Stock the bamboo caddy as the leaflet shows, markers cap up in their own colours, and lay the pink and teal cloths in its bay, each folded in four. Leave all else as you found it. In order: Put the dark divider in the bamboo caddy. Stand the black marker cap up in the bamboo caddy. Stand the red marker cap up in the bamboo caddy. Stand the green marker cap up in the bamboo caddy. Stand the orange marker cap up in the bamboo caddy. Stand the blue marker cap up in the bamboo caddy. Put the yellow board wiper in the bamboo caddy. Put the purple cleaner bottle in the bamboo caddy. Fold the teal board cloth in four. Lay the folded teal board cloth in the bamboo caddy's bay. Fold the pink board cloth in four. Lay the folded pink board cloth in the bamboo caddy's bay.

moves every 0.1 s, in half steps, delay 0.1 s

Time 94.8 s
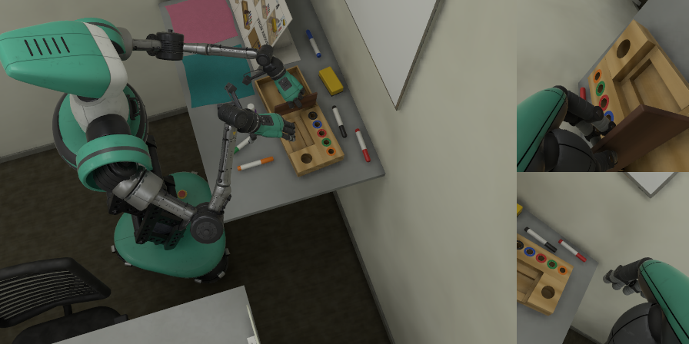C566 R493848438500600501596500527096t515488623i521606624m504606625r487607622l472604602e446858373 L515912503534593510454507589002t515464624i528449625m505446625r490458557l480462553e408867535

L500506500
L500506500
L500504500
L500504500499500497500
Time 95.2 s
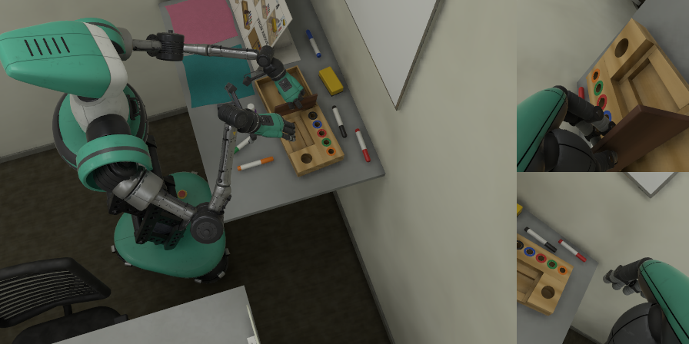C566 R493848438500600501596500527096t515488623i521606624m504606625r487607622l472604602e446858373 L516913503534594510454507589002t515464624i528449625m505445625r490458557l480462553e409867535

L498504499
L498506499500500496500
L498504499502500497500
L496506500502500497500
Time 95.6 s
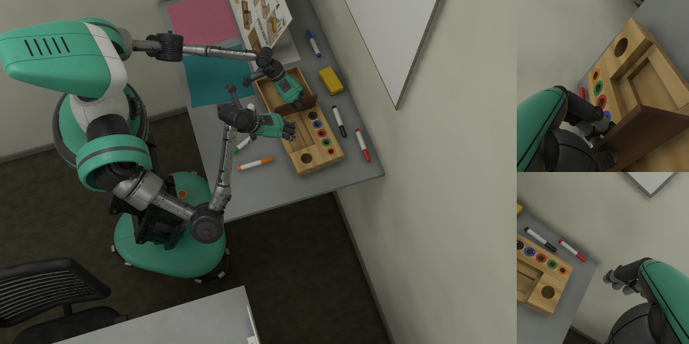C566 R493848438500600501596500527096t515488623i521606624m504606625r487607622l472604602e446858373 L516914503536593510455508589002t515464624i528449625m505445625r490458557l480462553e408868535

L497506498502500497500
L497508498502500497500
L497506498
L497504501501500498500
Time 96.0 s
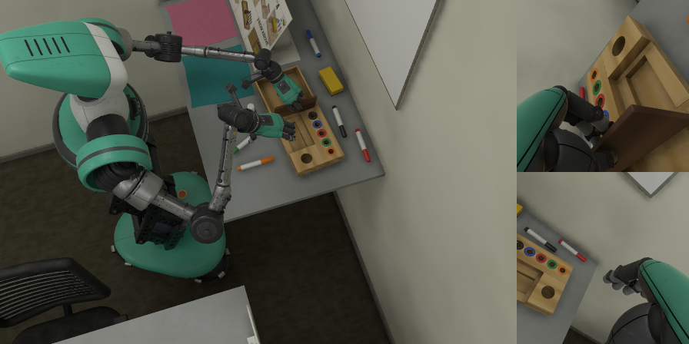C566 R493848438500600501596500527096t515488623i521606624m504606625r487607622l472604602e446858373 L515916503538592511455508589002t514464624i528449625m505445625r490458557l480462553e407869535

hold
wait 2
L500496500
L500490500501500498500
L502488501500500496500
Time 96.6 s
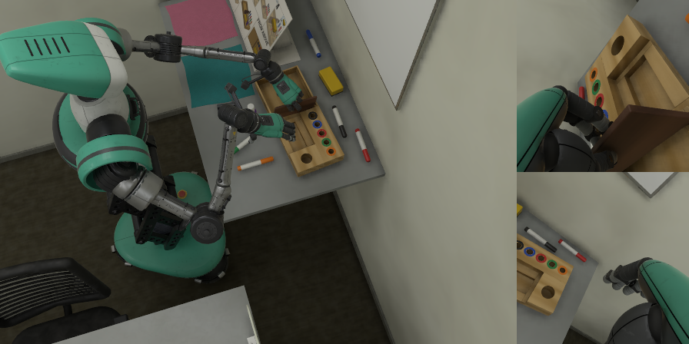C566 R493848438500600501596500527096t515488623i521606624m504606625r487607622l472604602e446858373 L515916503538592511454508589002t514464624i528449625m505445625r490458557l480462553e406870535

L503488502501498494500
L502492501501498494500
hold
hold
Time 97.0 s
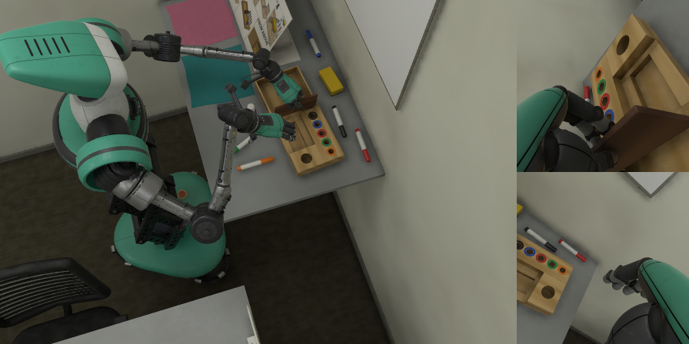C566 R493848438500600501596500527096t515488623i521606624m504606625r487607622l472604602e446858373 L516914503541590512454509588002t514464624i528449625m505445625r490458557l480462553e405870536

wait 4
L501498498
hold
hold
L500502500
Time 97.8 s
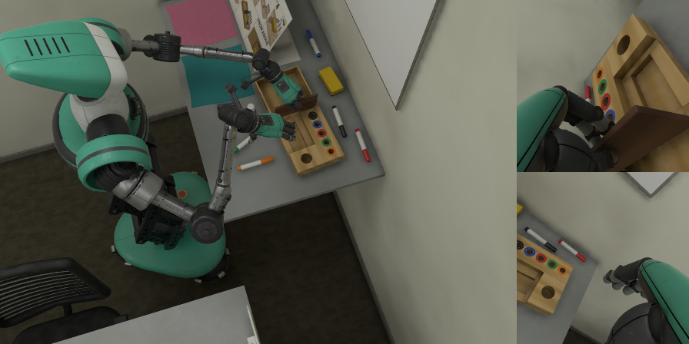C566 R493848438500600501596500527096t515488623i521606624m504606625r487607622l472604602e446858373 L516914503542590512454509588002t514464624i528449625m505445625r490458557l480462553e405870536

hold
L500502500
L498502499
hold
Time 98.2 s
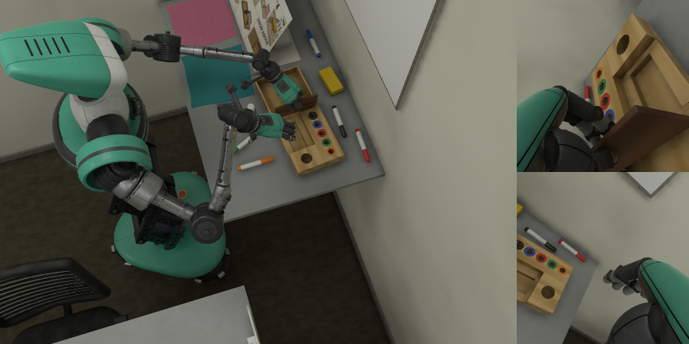C566 R493848438500600501596500527096t515488623i521606624m504606625r487607622l472604602e446858373 L516914503541590512454509588002t514464624i528449625m505445625r490458557l480462553e405870536

L497504501
L499506502
L498508499501500498500
L499510497502500497500
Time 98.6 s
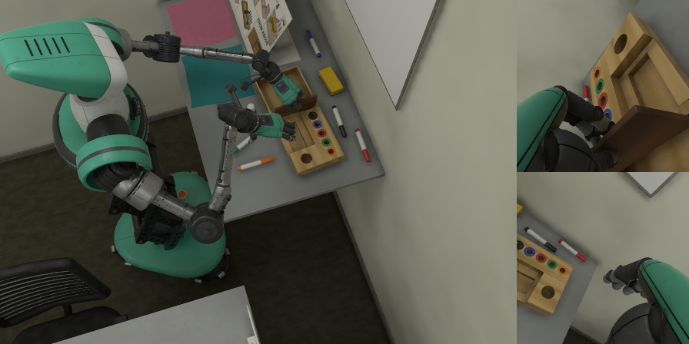C566 R493848438500600501596500527096t515488623i521606624m504606625r487607622l472604602e446858373 L516915503541590512454509588002t514464624i528449625m505445625r490458557l480462553e405870536

L497512498503500495500
L496512500
L496510500500500496500
L498510499
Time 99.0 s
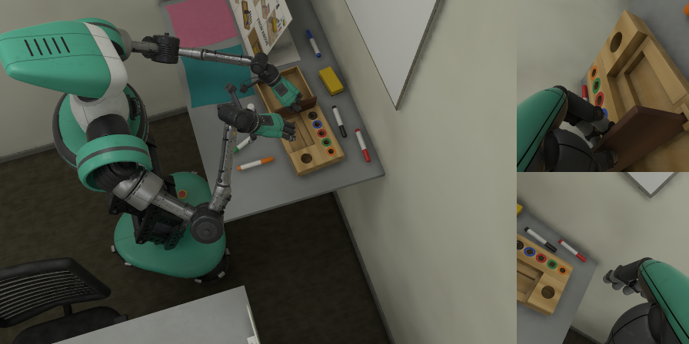C566 R493848438500600501596500527096t515488623i521606624m504606625r487607622l472604602e446858373 L515918503544589513454509588002t514464624i528449625m505445625r490458557l480462553e404872535

L498512499
L500510500
L500512500
L500510500
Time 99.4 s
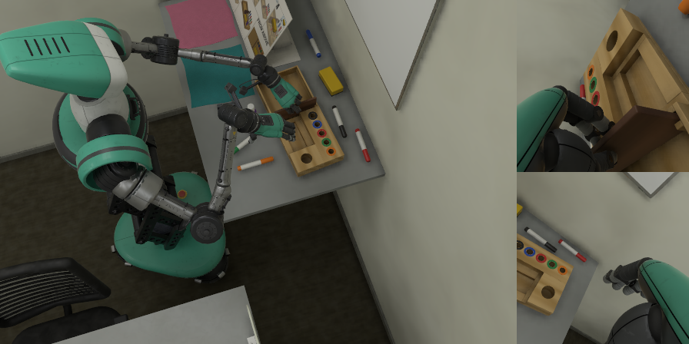C566 R493848438500600501596500527096t515488623i521606624m504606625r487607622l472604602e446858373 L515920503545588513454510588002t514464624i528449625m505445625r490458557l480462553e403873535

L498512499
L498510499
L498510499
L500498500
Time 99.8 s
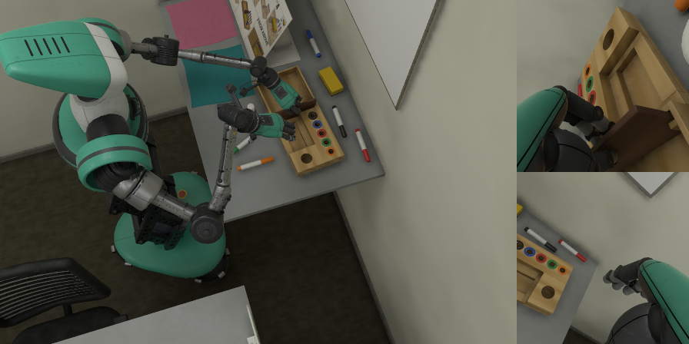C566 R493848438500600501596500527096t515488623i521606624m504606625r487607622l472604602e446858373 L515922503545588513454510588001t514464624i528449625m505445625r490458557l480462553e403873534

L500498500
hold
hold
hold
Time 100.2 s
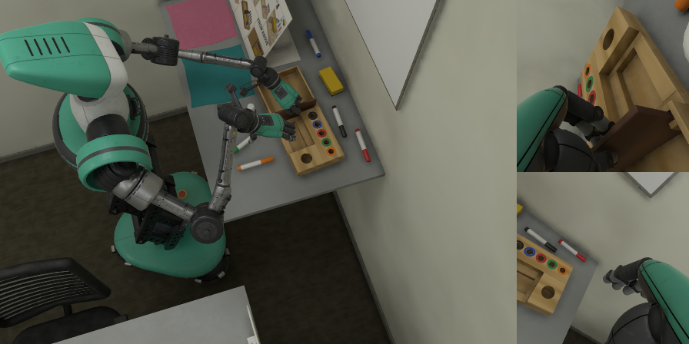C566 R493848438500600501596500527096t515488623i521606624m504606625r487607622l472604602e446858373 L515922503545588513454510588001t514464624i528449625m505445625r490458557l480462553e403873534

hold
Lt503476490i494510495m500511494l500500501
Lt501493498i498503499m500503499l500500501
Lt500501500i500499500m500499500l501500500
L500500500t500501500i501499500m499499500l501500500
Lt500501500i501498500m500498500
Lt500502500i501498500m500498500
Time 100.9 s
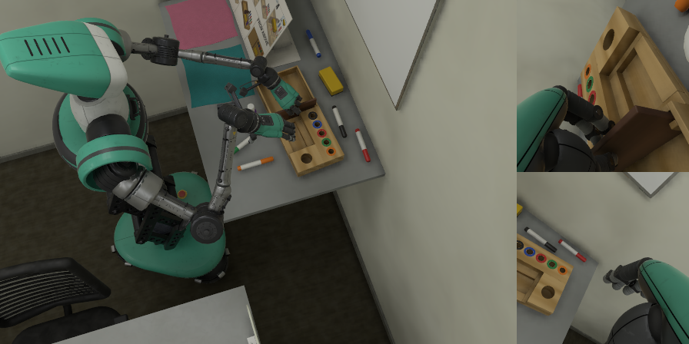C566 R493848438500600501596500527096t515488623i521606624m504606625r487607622l472604602e446858373 L515922503545588513454510588006t514466624i528447625m506444625r490458557l479462554e403873534

Lt500505500i500491500m500494500r500501502l500500501
Lt501510500i499488500m500490500r500500504l500500503
Lt501506500i498489500r500501503
Lm501495500r500501506l500499504
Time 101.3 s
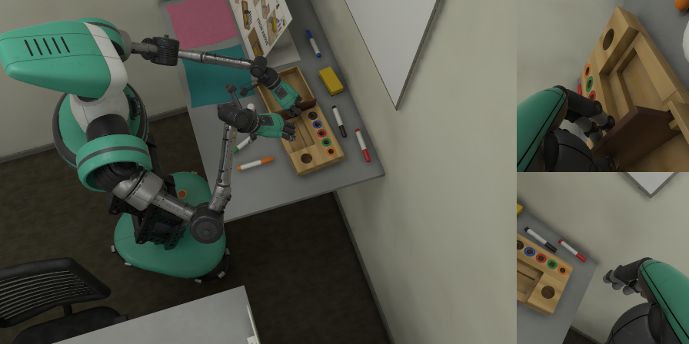C566 R493848438500600501596500527096t515488623i521606624m504606625r487607622l472604602e446858373 L515922503545588513454510588017t514471624i528439625m505438625r490459558l479462555e403873534

Li497497501
Lr500500504
Li498500500r500500502
Li499500500r500500502l501499501
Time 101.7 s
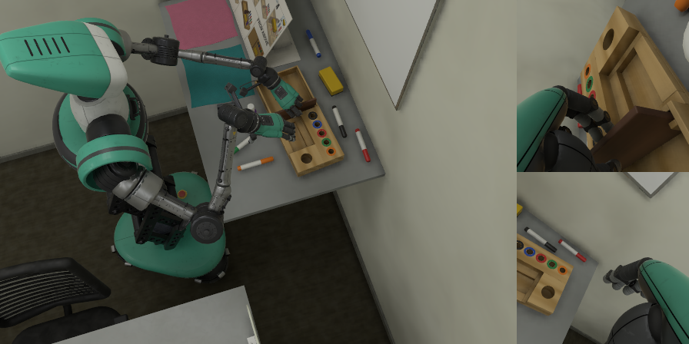C566 R493848438500600501596500527096t515488623i521606624m504606625r487607622l472604602e446858373 L515922503545588513454510588026t515474624i525432626m506433625r490460564l478462559e403873534

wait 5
L500498500
L500494500
L500486500
L500480500
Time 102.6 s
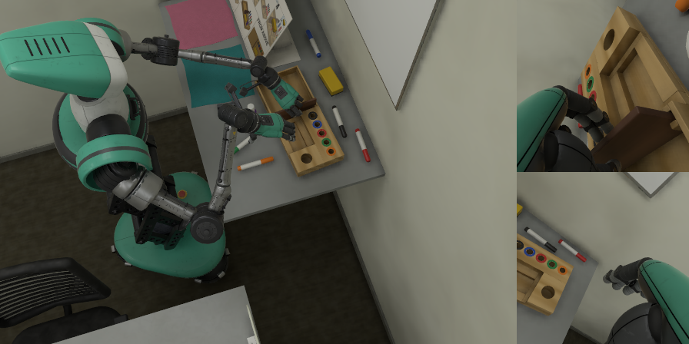C566 R493848438500600501596500527096t515488623i521606624m504606625r487607622l472604602e446858373 L515921503545588513454510588026t515474624i524432626m506433625r490460566l479461560e403873534

L500470500
L498464499
L491454500
L481448501500498500500
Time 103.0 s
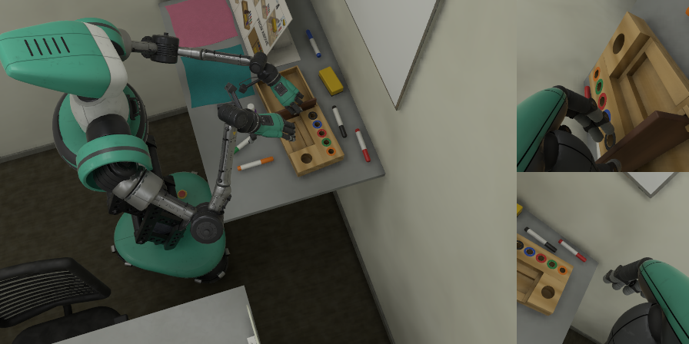C566 R493848438500600501596500527096t515488623i521606624m504606625r487607622l472604602e446858373 L515915502545588513454510588026t515474624i524432626m506433625r490460566l479461560e403872536

L466442499497496501500
L453444499497496501500
L445454497497496501500
L445470497497494501500
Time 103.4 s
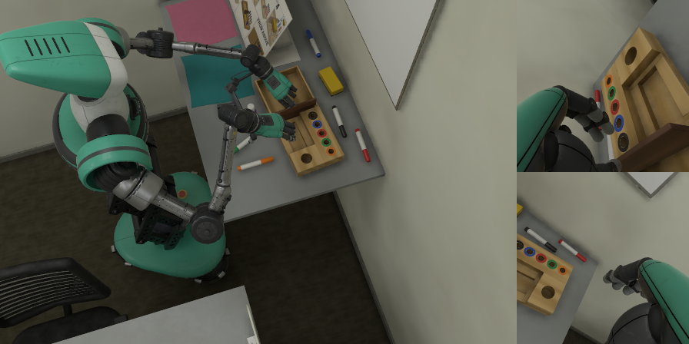C566 R493848438500600501596500527096t515488623i521606624m504606625r487607622l472604602e446858373 L508904502545588513452511587026t515474624i524432626m506433625r490460566l479461560e398872542

L456488496
L470500497497496501500
L485502498497498501500
hold
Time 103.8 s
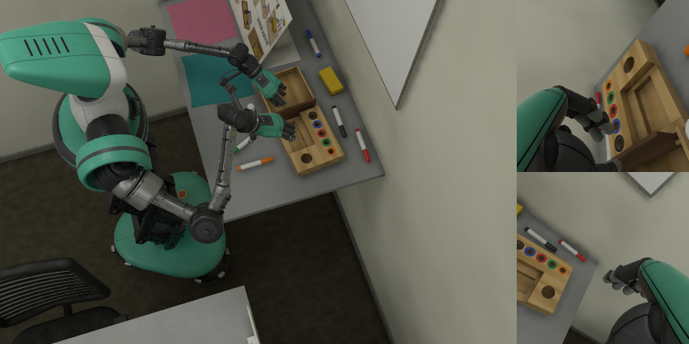C566 R493848438500600501596500527096t515488623i521606624m504606625r487607622l472604602e446858373 L499902502544589513449512585026t515474624i524432626m506433625r490460566l479461560e391874546

hold
hold
B502499505
B505498517
B511496535
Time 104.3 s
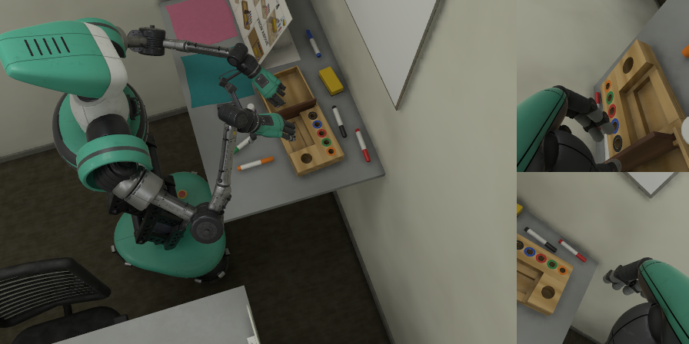C566 R493848438500600501596500528096t515488623i521606624m504606625r487607622l472604602e447858373 L499902502544589513449513585026t515474624i524432626m506433625r490460566l479461560e390874546

L504502500 B516494551
B521492563
B523492570
B524492573
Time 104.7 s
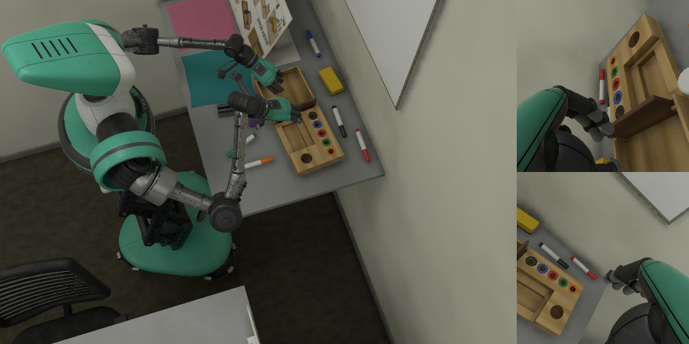C566 R499848453500600501592500540096t515488623i521606624m504606625r487607622l472604602e462858383 L498902518542589519439513578026t515474624i524432626m506433625r490460566l479461560e385874547

B522492570
B519493561
B515494548
B510496532
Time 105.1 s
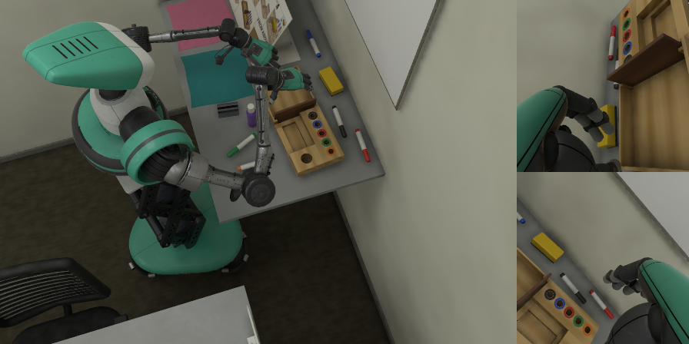C566 R507848478500600500583500556096t515488623i521606624m504606625r487607622l472604602e483858401 L493902540538589526425513565026t515474624i524432626m506433625r490460566l479461560e376874548

hold
hold
hold
hold
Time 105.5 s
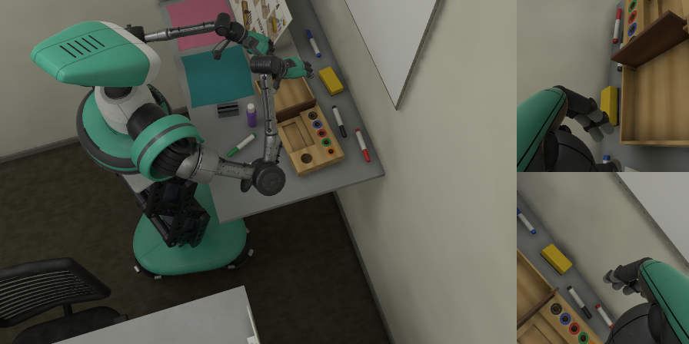C566 R508848485500600500579500561096t515488623i521606624m504606625r487607622l472604602e489858407 L491902547536589528421513560026t515474624i524432626m506433625r490460566l479461560e373874548

hold
hold
hold
Ri499500500m500491500r500498500
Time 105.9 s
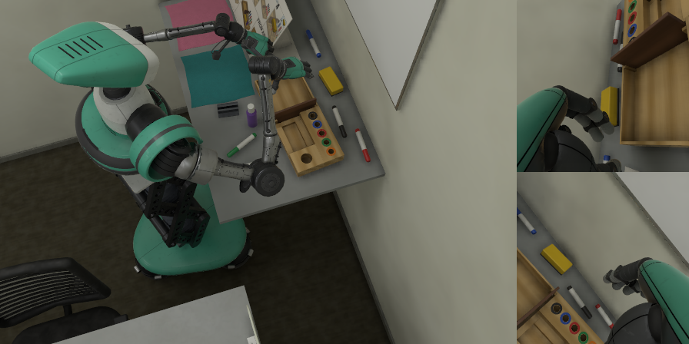C566 R508848485500600501579500561096t515488623i521606624m504606625r487607622l472604602e489858407 L490902547536589528421513560026t515474624i524432626m506433625r490460566l479461560e373874548

Ri497500500m500470494r500475500l501490505
Ri495500500m501447474r501445484l504460505
Ri495500500m502449453r502441459l507438484
Rm502470457r502462446l506448457
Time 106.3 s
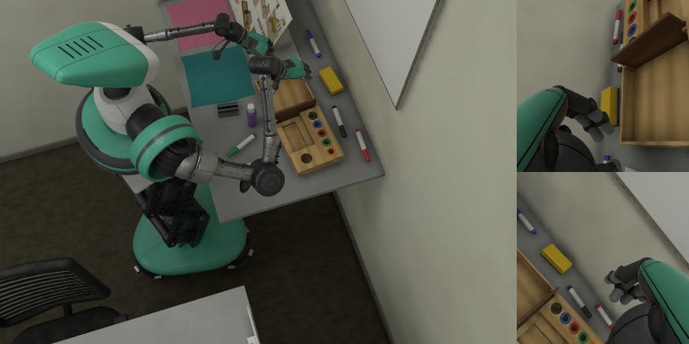C566 R508848485500600501579500561086t515488623i518605624m504574618r488579620l473590608e489858407 L490902547536589528421513560026t515474624i524432626m506433625r490460566l479461560e373874548

Rr502487462l503475456
Rl500497475
Rr500500496l500500493
Rm500500499r500500498l501500498
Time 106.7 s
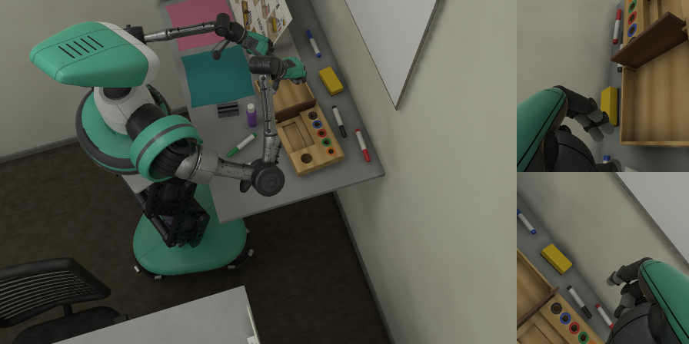C566 R508848485500600501579500561072t515488623i515605624m506544575r490540568l478538564e488858407 L490902547536589528421513560026t515474624i524432626m506433625r490460566l479461560e373874548

Rl501500498
hold
R500502500t500503501i500492502l500501497
R507510499501502502500t500508502i500486502e502494483
R516522500504504502500t500511501i500484501e502492470
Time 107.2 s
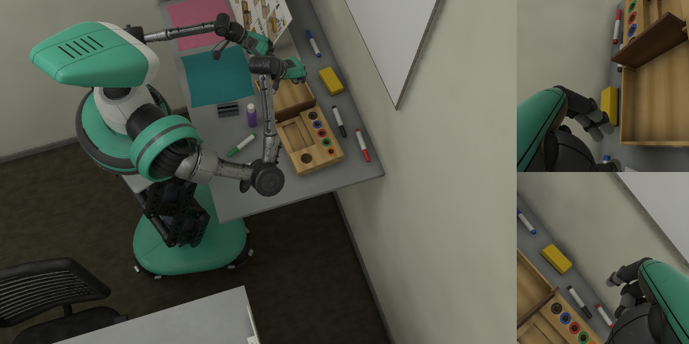C566 R508848485500600501579500561068t515489623i515601625m506544574r490540566l479539560e488859407 L490902547536589528421513560026t515474624i524432626m506433625r490460566l479461560e373874548

R530540499507506502500t500511501i500488500e496502460
R543560499508508504500t500510500i500490500
R557576497509512505500t500510500i500488500
R564586499512514506500t500510500i500488500
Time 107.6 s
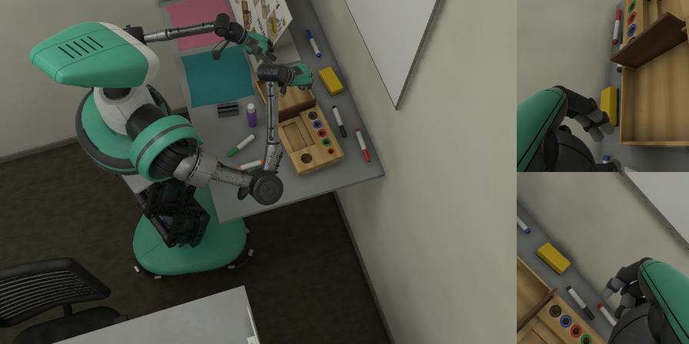C566 R514858485497600505582499557046t515503625i515584626m506544574r490540566l479539559e487859400 L490902546536589528421513561026t515474624i524432626m506433625r490460566l479461560e373874548

R567594500514516504500t500510500i500489500
R567596500514516504500t500509500i500495500e465540482
R568594498514516504500t500509500i500496500
R567594500515516506500t500509500
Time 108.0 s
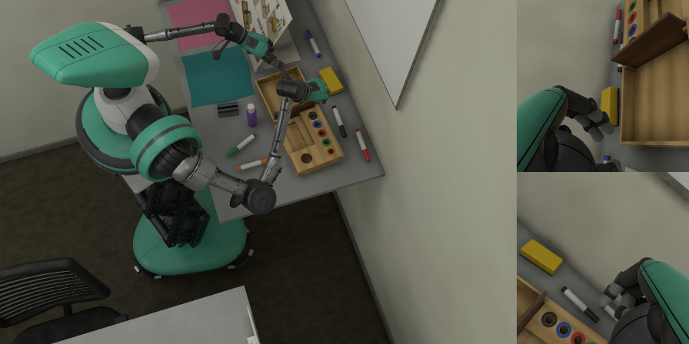C566 R528876485494599514588498548028t515515625i515573626m506544574r490540566l479539559e482866395 L490902547536589528421513560026t515474624i524432626m506433625r490460566l479461560e373874548

R567596500515516506500t500503499i500493499
R567596500514516504500t501515496i502482495m500500497r500501498l500500498
R567596500514516504500t500501500i500499500m500499500r500501500l501500500
R567594500514516504500t499500501i499506501m500500501r500500501l500500501
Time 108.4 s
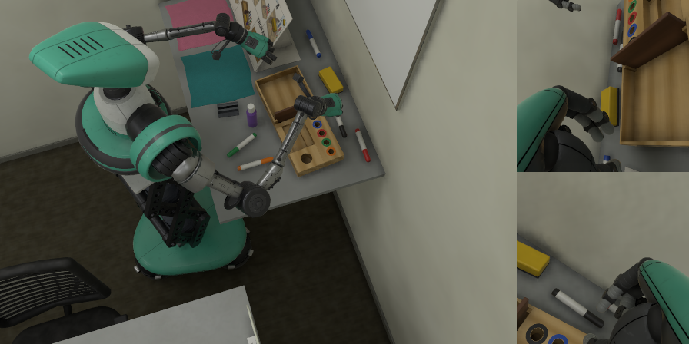C566 R540892486492597523592498539016t516523624i516564624m506544574r490540566l479539559e477871395 L490902547536589528421513560026t515474624i524432626m506433625r490460566l479461560e373874548

R565594501514516504500
R564594499514516504500t500499500
R560592500512514506500
R550588501511512504500i500501500
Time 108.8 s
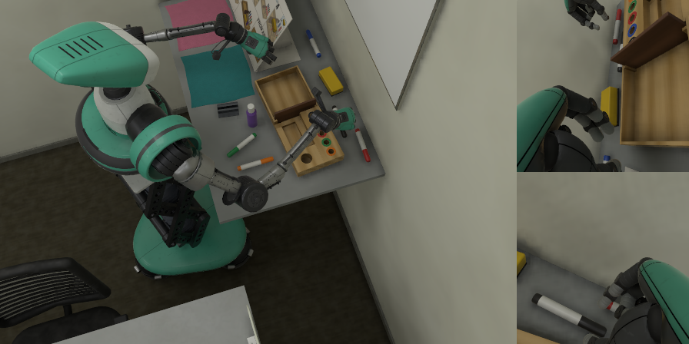C566 R555914486490593534596500528019t515523624i515570625m506544575r490540566l478539560e475875401 L490902547536589528421513560026t515474624i524432626m506433625r490460566l479461560e373874548

R535576502507508502500
R523562502506506501500
R511542501
R503526500
